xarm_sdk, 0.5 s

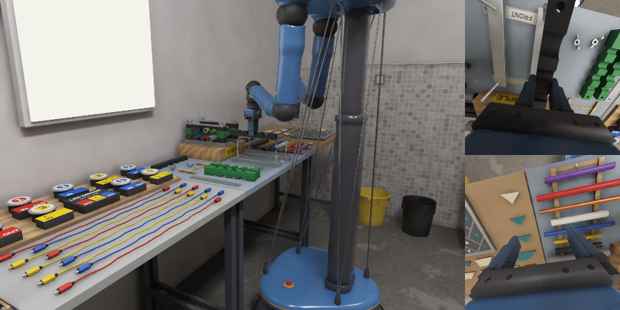R 336 -513 182, 0 0 -100, 0 100 0, 94. L 355 2 161, 1 1 -100, 0 100 1, 30. Base. Camera -431 1504 456, 50 -83 -23, -86 -52 -1
right.set_servo_cartesian([336.1, -512.6, 181.7, -180.0, 0.0, -180.0])
right.set_gripper_position(850)
left.set_servo_cartesian([354.8, 2.0, 160.8, 179.6, 0.5, 180.0])
left.set_gripper_position(268)
base.move(0.0, 0.0, 0.0)

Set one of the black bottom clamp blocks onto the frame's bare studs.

right.set_servo_cartesian([336.3, -512.6, 181.6, -180.0, 0.0, -180.0])
left.set_servo_cartesian([346.1, -15.5, 149.8, 180.0, 0.1, 179.9])
left.set_gripper_position(1)
base.move(-0.1, 0.1, 0.0)
